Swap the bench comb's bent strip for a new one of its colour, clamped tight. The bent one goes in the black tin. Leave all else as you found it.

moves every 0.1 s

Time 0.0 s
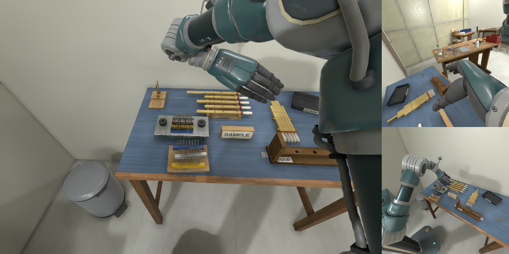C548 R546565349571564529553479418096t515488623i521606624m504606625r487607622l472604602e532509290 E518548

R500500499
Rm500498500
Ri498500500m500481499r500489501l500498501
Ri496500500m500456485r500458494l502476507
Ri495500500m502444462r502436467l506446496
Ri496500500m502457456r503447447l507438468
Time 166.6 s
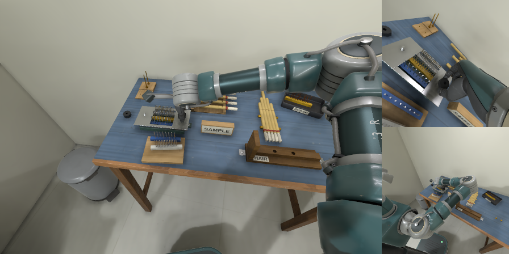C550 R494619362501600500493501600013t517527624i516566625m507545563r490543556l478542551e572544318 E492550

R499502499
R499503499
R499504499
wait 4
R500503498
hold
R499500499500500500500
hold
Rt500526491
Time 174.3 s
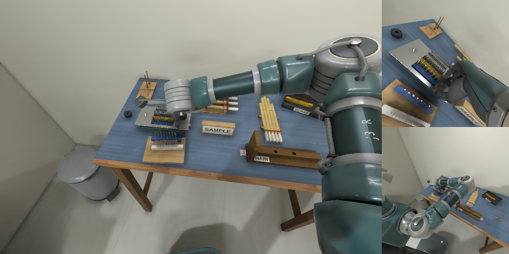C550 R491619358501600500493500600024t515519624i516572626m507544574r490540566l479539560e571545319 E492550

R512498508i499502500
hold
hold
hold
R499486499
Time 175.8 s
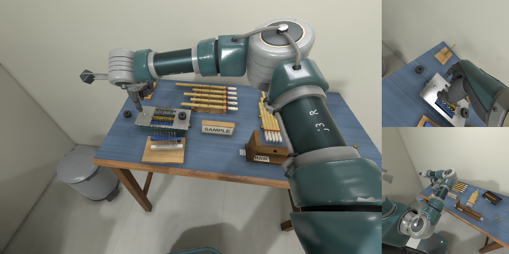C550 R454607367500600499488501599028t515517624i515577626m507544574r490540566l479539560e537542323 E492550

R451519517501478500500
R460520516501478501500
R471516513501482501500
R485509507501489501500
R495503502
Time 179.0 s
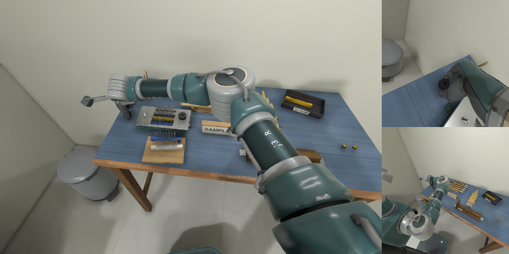C550 R436629374500600500458500591017t515523624i515567626m507544574r490540566l479539560e523561323 E492550

Rt502522493i504479492m500500497r500500497l500500497
Rt503529490i505473489
Ri504475490m500500497r500500497
Rt502527491m500500497r500500497l501500498
Ri499474490m500500497l501501498
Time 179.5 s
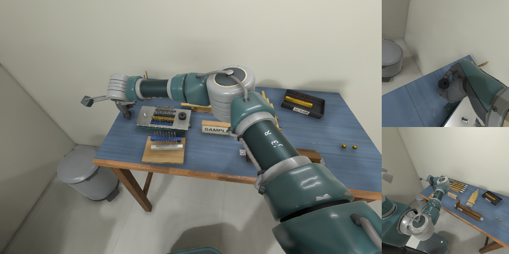C550 R436629374500600500458500591013t515526624i517565625m507544570r491540562l479539556e523561323 E492550

Rt504526491m500500497r500500497l501501498
Rt504527491m500500497r500500497l500500498
R500496499
R500490499t502527491m500500497r499501497l500500498
R500476499
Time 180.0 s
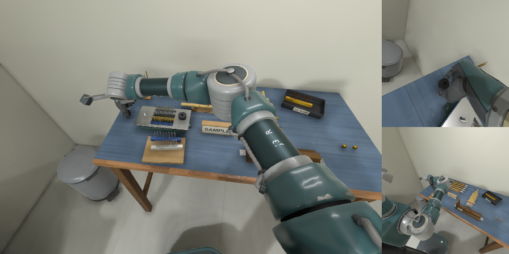C550 R436627374500600500458500591013t517526624i515565625m507544565r490540558l479540553e524561323 E492550

R500461499t501526491m500500497l500501498
R508456496
R521464491
R534477487t500526491m500501499r500502499l500501499
R541488485
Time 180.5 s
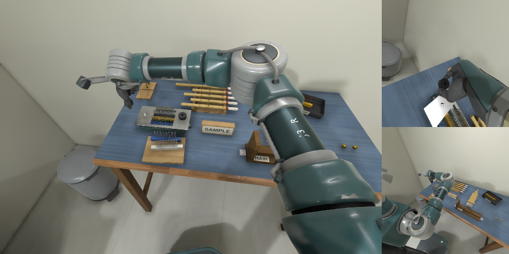C550 R446610371500600500458500591013t517526624i515565625m507545563r490542556l478541551e534550324 E492550

R538496485
R531499488
R519499492
R508499496
R501500498
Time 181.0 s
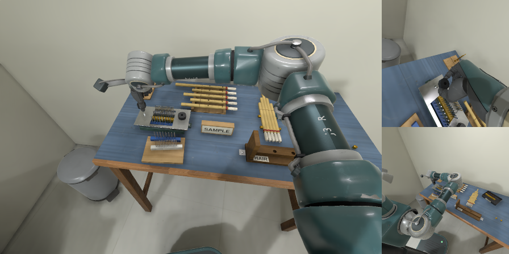C550 R457609366500600500458500591014t516526624i515565625m507545562r490542556l478542551e548548324 E492550

hold
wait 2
R500502499
R500505499
R500506500
R500506500
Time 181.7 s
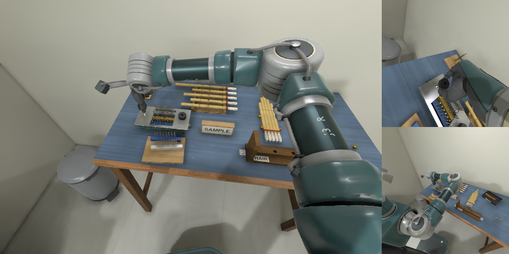C550 R457611367500600500458500591014t516526624i515565625m507545562r490542556l478542551e548549324 E492550

R500505500
R499505499
R499505499t500526491i505473489r500501500
R499506499
R499506499
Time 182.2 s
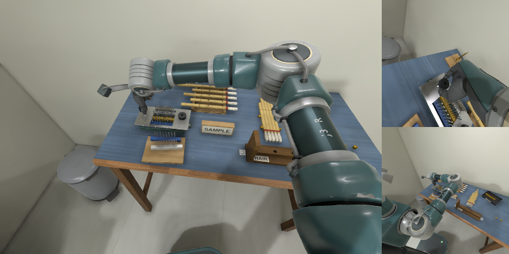C550 R457614367500600500458500591014t515526624i516565625m507545562r490543556l478542551e548550325 E492550

R499506499
R500505499
R500504500
R500502500
R498501499
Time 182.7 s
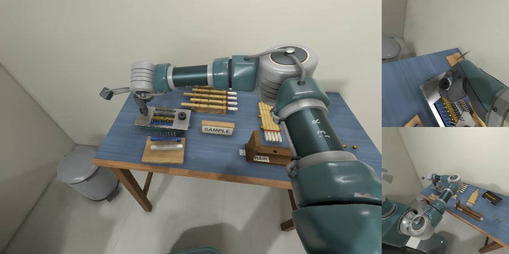C550 R457617367500600500458500591014t514527624i517565625m507545562r490543556l478542551e547551325 E492550

hold
R498501498
R499501498
R500501498
R501500498t504526491
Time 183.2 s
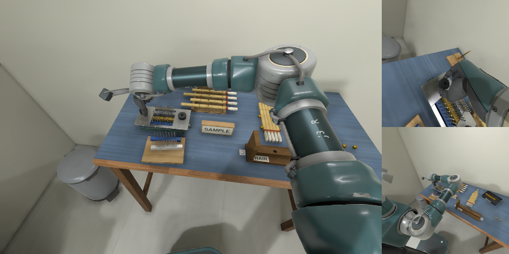C550 R457617367500600500458500591013t514527624i517566625m507545562r490543556l478542551e547552325 E492550

R501499499
R500499500
R499499501
hold
R498500499
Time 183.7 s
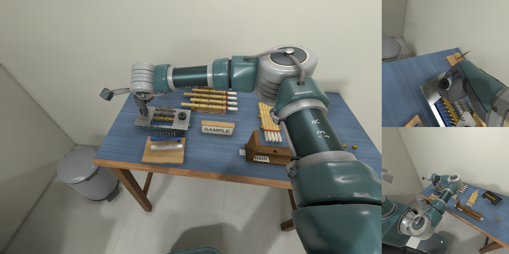C550 R457617367500600500458500591014t515526624i517565625m507545562r490543556l478542551e547552325 E492550

R498501499
R499502499
R500502499
R500503499
R499504498
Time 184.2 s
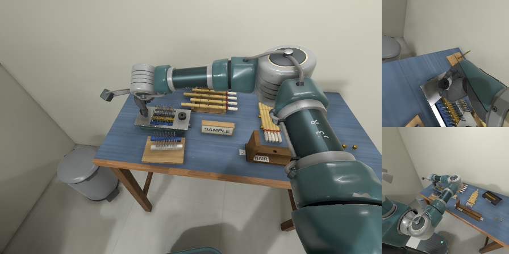C550 R457618367500600500458500591014t515526624i517565625m507545562r490543556l478542551e547552325 E492550

R499505498
R499504499500514500500
R499503499500536500500
R499503499500539499500
R499502499500523499500t504527491i503475490
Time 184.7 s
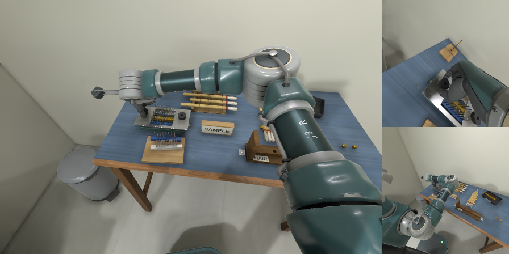C550 R457619367500600500492500600014t514526624i517565625m507545562r490543556l478542551e539553325 E492550

R500500499500500500500
hold
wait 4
Rt503526491
Rt502513497i501488496
Rt500499500i500500501
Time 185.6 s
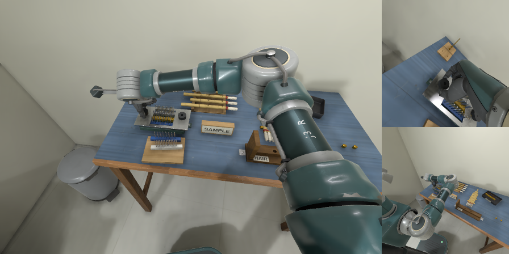C550 R457619367500600500492500600014t516525624i517565625m507545562r490543556l478542551e540553325 E492550

Ri500501500
Rt500498500i500501500
Rt500498500i500502500
Rt500497500i500503500
Rt500495500i500506500m500499505r500500503l500500502
Rt500497500i499505500m500499506r500500504l500499503
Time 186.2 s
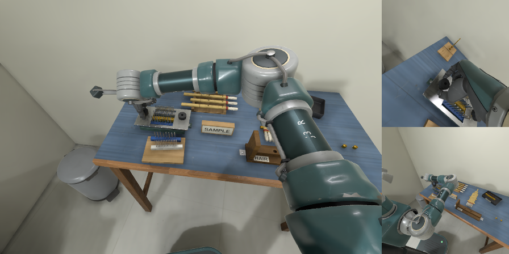C550 R457619367500600500492500600021t516521624i517570626m507545563r490543556l478542551e540553325 E492550

Rt499498500i498504500m499500507r500498504l500499503
Rm499500506r500498506l501498506
R499498498500502500500m500500505r500498505
R498497495500506500500i500501500m500500502r500499504
R504497489500506500500m500500502r500500502
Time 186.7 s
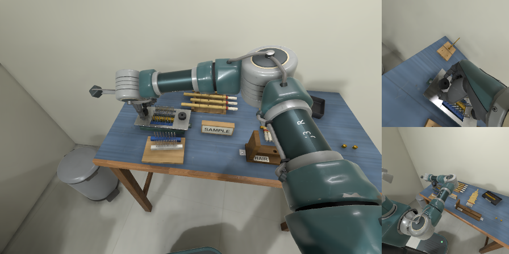C550 R457618366499600500495500600025t515519624i515574626m506544572r490541564l479539558e539552325 E492550

R515499484r500500502l500500501
R516500478m500499502
R506500471i500496499
R487500473i500494499m500500501
R472500484i501492499
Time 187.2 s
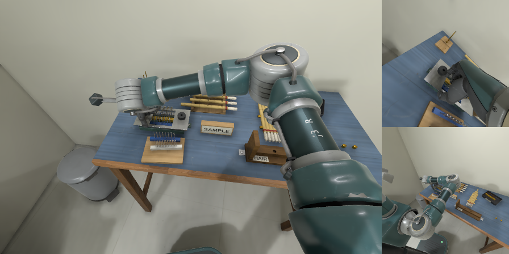C550 R461618356500600501499499600027t515519624i513578625m506543574r490541566l478539559e542551325 E492550

R467500501i502493500
R471501518
R493502527i500504501
R514499524i500503500
R526498511i500503500
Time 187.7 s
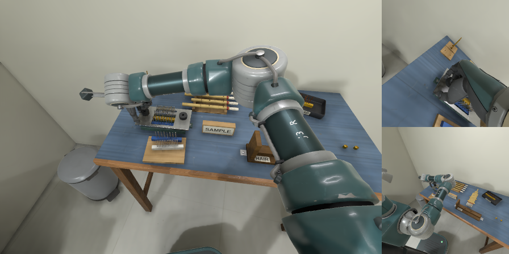C550 R455619363500600500498500600024t515519624i516572625m506544574r490541566l478539559e536552324 E492550

R528499494
R519500480i499500500
R504500470i499497500
R486500474i500496500
R472500484i501494500
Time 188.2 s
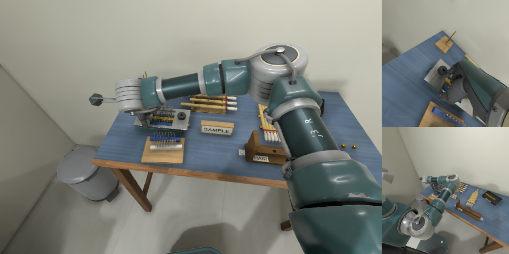C550 R461618357500600501499499600027t515519624i513579625m506544574r490541566l478539559e542551325 E492550

R467500500i502493500
R468500516
R491502527i500505501
R513500525i500504500
R526498511i500503500
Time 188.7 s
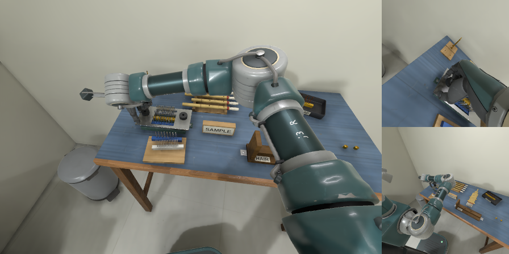C550 R455619363500600500498500600024t515519624i515572625m506544575r490541566l478539559e537552324 E492550

R527498494
R519499479i499500500
R504500470i499497500
R486500474i500496500
R472500485i501494499
